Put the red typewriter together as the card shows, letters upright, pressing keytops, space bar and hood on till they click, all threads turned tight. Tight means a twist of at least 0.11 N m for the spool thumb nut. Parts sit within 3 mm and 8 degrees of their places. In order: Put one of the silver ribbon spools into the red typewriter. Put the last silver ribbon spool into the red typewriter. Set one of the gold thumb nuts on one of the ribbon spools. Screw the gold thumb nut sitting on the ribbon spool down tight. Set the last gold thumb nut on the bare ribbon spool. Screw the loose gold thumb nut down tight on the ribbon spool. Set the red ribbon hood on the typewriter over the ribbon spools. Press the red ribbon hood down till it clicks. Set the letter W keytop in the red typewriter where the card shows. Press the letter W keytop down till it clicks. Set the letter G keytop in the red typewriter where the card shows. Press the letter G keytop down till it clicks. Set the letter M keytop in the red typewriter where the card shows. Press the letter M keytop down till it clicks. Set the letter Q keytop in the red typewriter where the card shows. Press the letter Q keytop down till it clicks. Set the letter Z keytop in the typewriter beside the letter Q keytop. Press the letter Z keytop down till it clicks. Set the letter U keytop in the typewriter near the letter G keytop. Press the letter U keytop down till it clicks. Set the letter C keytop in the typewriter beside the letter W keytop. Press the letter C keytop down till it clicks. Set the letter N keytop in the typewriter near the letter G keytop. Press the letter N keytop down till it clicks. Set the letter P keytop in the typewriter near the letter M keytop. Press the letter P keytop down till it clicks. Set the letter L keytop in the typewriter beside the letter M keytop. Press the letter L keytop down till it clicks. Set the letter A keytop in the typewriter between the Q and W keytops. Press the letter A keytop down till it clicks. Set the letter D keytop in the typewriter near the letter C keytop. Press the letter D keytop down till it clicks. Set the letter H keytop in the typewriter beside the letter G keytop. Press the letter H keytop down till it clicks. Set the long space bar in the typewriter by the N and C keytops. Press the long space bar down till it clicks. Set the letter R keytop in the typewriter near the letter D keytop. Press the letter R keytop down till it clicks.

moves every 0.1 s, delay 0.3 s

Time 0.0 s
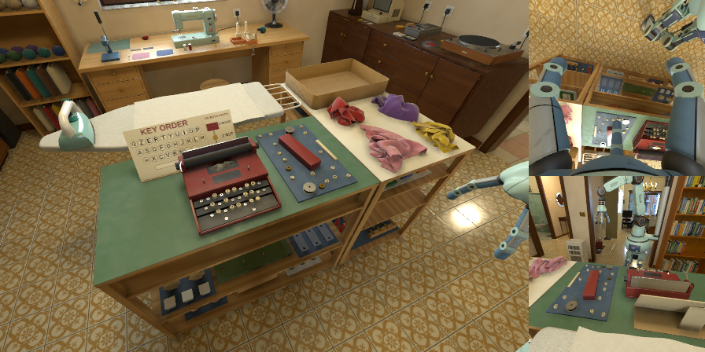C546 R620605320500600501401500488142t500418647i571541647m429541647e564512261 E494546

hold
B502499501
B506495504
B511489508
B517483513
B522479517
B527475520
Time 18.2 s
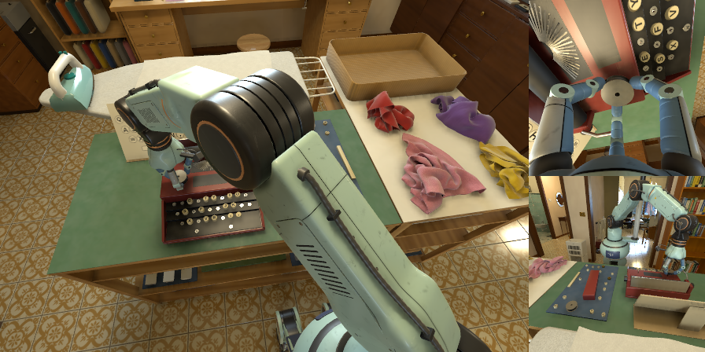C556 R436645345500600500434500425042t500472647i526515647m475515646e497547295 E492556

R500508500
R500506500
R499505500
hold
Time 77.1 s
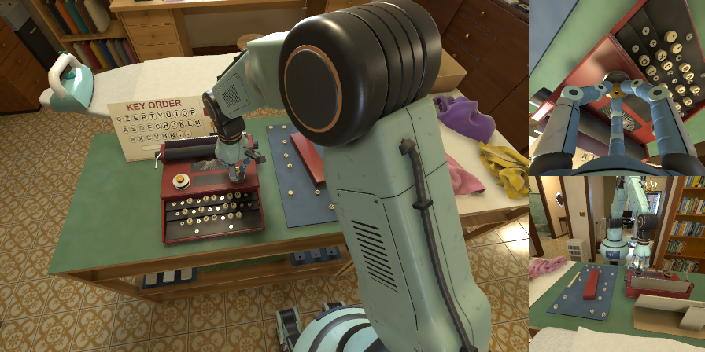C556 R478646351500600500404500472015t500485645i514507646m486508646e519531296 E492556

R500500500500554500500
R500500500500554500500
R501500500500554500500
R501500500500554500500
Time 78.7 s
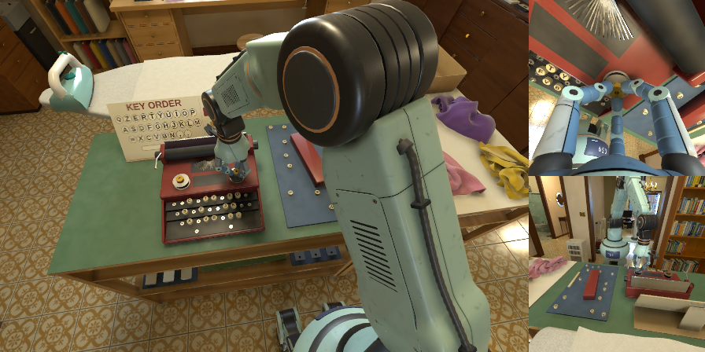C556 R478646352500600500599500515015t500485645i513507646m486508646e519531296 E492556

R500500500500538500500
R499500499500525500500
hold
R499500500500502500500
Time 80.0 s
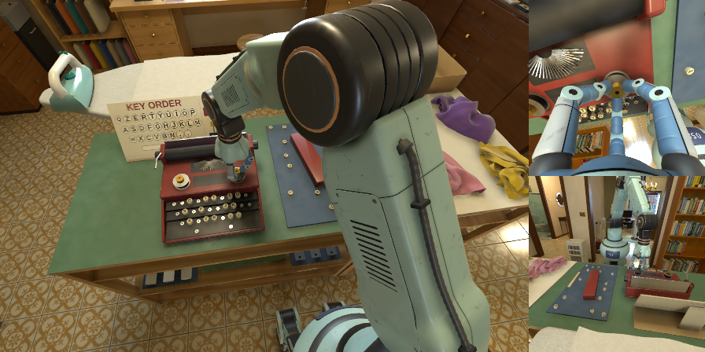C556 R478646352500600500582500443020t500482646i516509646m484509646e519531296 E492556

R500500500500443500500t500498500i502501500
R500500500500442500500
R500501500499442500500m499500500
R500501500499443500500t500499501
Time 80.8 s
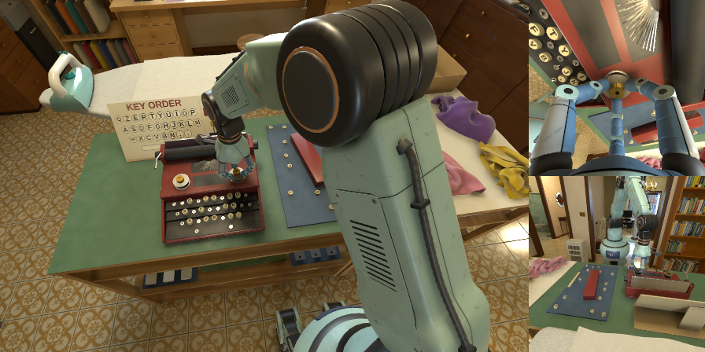C556 R478646352500600500549500587028t500478647i519511646m481511646e519531296 E492556

R500500500500442500500
R500500500500442500500
R500500500500443500500
R500500500499442500500
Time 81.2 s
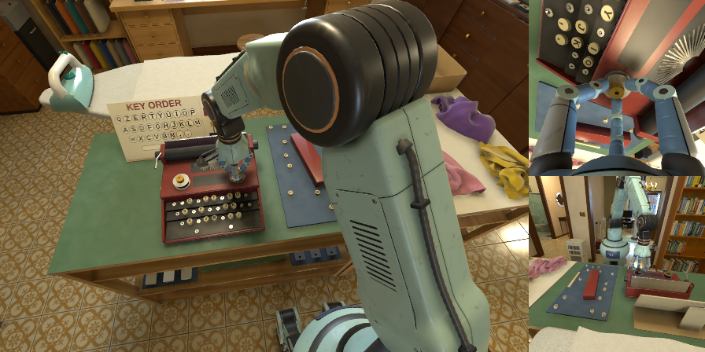C556 R478646351500600500464500593028t500478647i519511646m481511646e519531296 E492556

R500500500499442500500
R500500500500442500500
R500500500500442500500
R500500500500443500500
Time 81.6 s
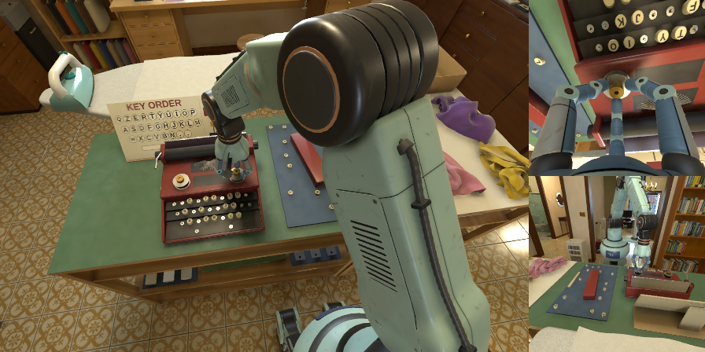C556 R478646351500600500405500532028t500478647i520511646m481511646e519531296 E492556

R500501500500442500500
R500500500500442500500
R500500500500443500500
R500500500500443500500
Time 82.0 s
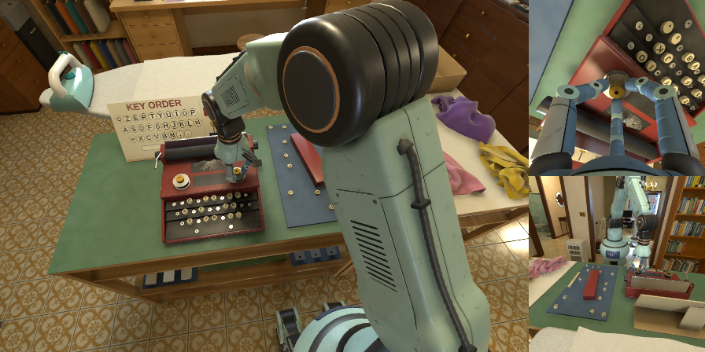C556 R478646352500600500415500447028t500478647i520511646m481511646e519531296 E492556

R500500499500441500500
R500500499500442500500
R500500500500446500500
R500500500500467500500
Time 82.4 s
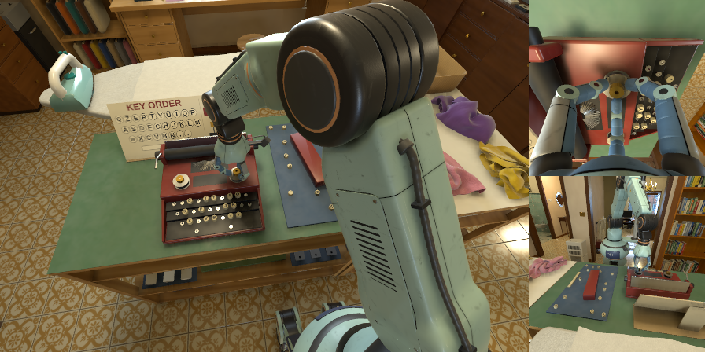C556 R478646351500600500487500401028t500478647i520511646m481511646e519531296 E492556

R500500500500489500500
hold
hold
R500501501500501500500t500506500i496498501m503498501
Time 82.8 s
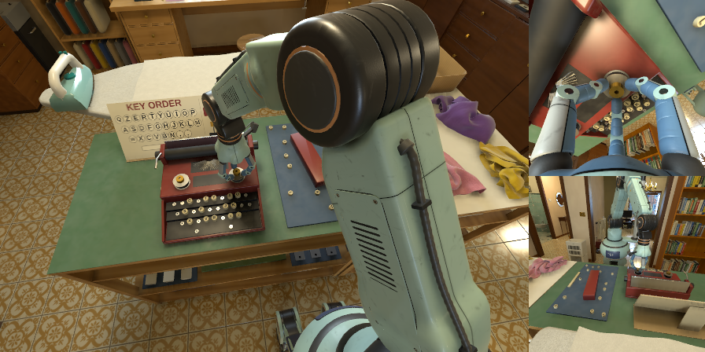C556 R478646351500600500538500407028t500478647i520511646m481511646e519531296 E492556

R501501501500502500500
R501501500500503500500t500506500i496498500m504498500
R500501500500504500500t500501499m502499499
R500501500500510500500t500507497i492496496m508496496
R500501500500519500500t500512493i485492491m515492491
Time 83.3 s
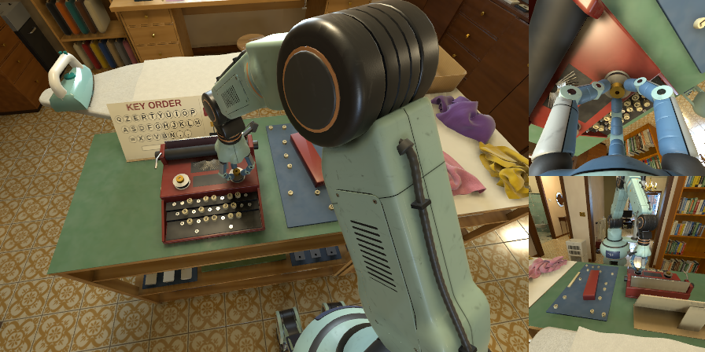C556 R478646352500600500536500407021t500482647i517509647m483509647e519531296 E492556

R500500500500531500500t500516492i481489488m518489489
R500500499500544500500i482490489
R500500499500551500500t500514493
R500499500500553500500i482493490m516489490
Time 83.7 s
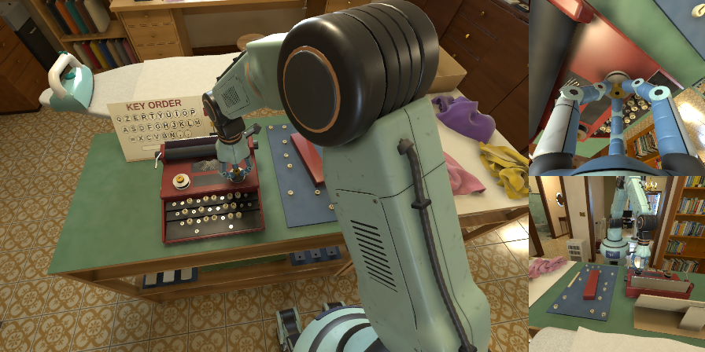C556 R478646352500600500515501401016t500484646i514507646m487508645e519531296 E492556

R500499500500554500500
R500499500500555500500
R500499500500554500500
R500499500500554500500
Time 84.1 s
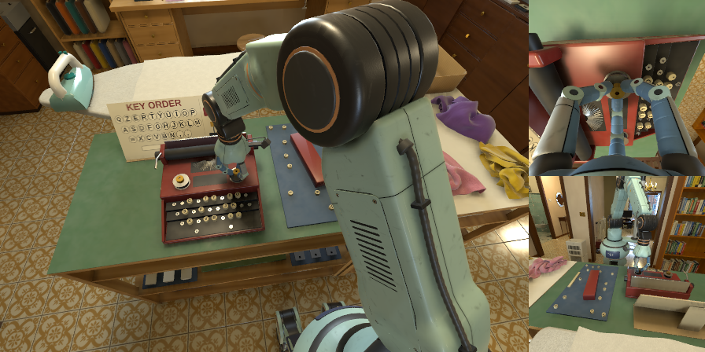C556 R478646352500600500442500418015t500485646i514507645m487508645e519531296 E492556

R500499500500555500500
R499499500500555500500
R499499500500554500500
R500499500500554500500i481493490m515488490
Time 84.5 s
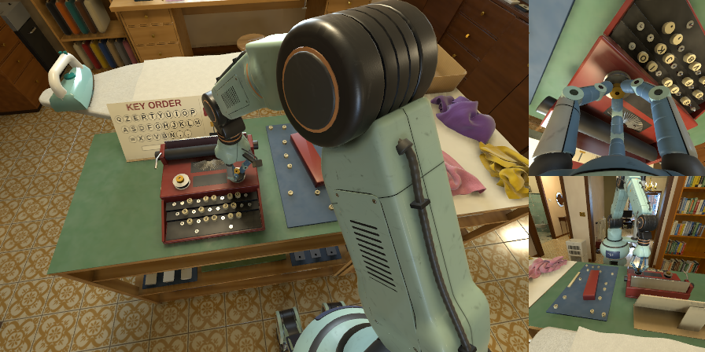C556 R478646352500600500401500487015t500485646i514507645m487508645e519531296 E492556

R500499500501554500500
R500499500501554500500
R500499501500554501500
R500499501500553501500
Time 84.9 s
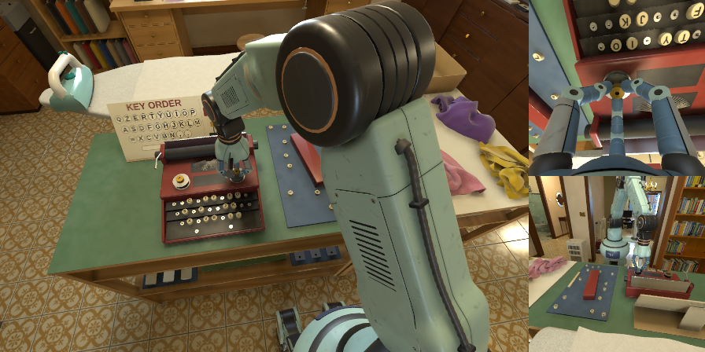C556 R478646352501600500423501564015t500485646i514507645m487508645e519531296 E492556

R500499501500553500500
R500499500500554500500
R500499500501554500500
R500499500501554499500
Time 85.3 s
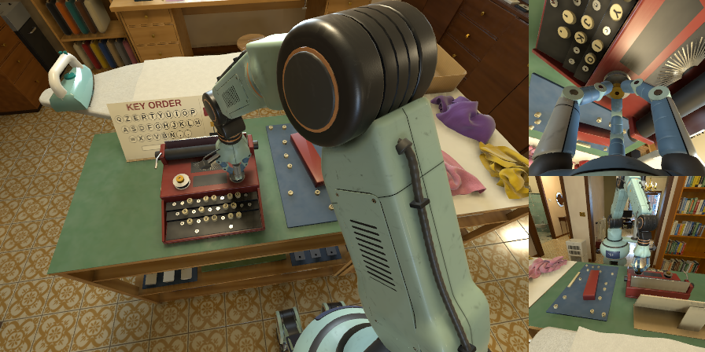C556 R478646352500600500494500600015t500485646i514507645m486508645e519531296 E492556

R500499500500554500500
R501499500500554500500
R501499500500554500500
R500499500500554500500
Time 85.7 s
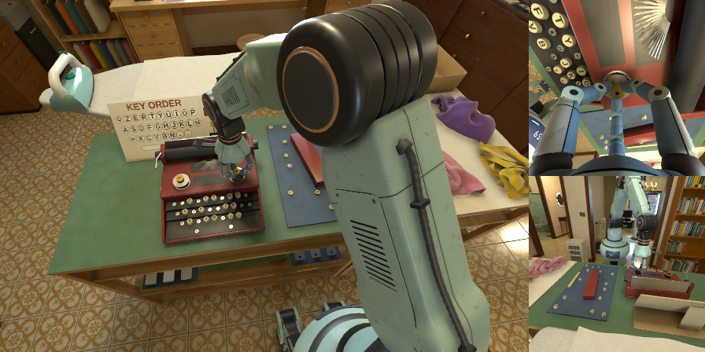C556 R478646352500600500569500573015t500485646i514507646m486508645e519531296 E492556

R501499500500554500500
R500499500500553499500
R500499499500547499500
R500499499501535500500i482493490m516488489
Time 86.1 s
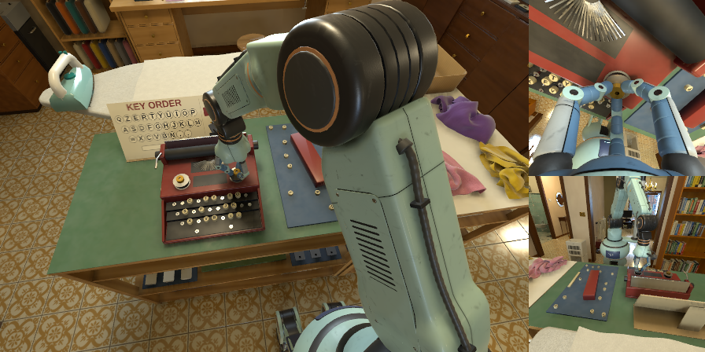C556 R478646352499600500600501499015t500485646i514507646m486508645e519531296 E492556

R500499499500521500500t500511494i484495491m513489491
R500499500500509500500t500512494m514489490
Rt500514493i481493489m516488489
Ri482492490m517488489
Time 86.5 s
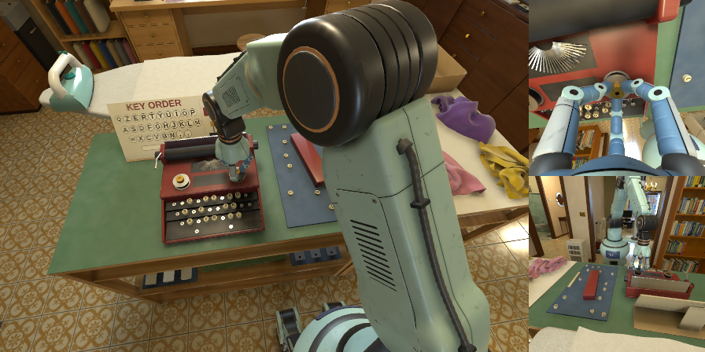C556 R478646352499600500581501442015t500485646i514507646m486508645e519531296 E492556

R500499499
hold
Rt500507497i491496495m509494495
R500499499500499500500t500501500i499500500m501500500
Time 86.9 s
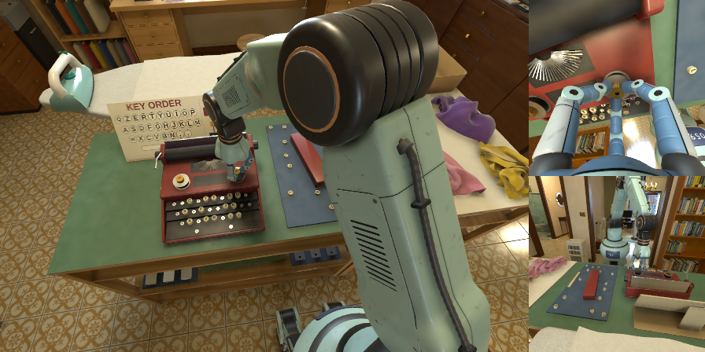C556 R478646352499600500579501438015t500485646i513508646m485507645e519531296 E492556

R500499499500497500500t500498500i502501500m498501500
R500500499500496500500t500496500i503502500m496502500
R500500500500484500500
R500500500500463499500m498501500
R500500500500448499500t500498500i502501500m499501500
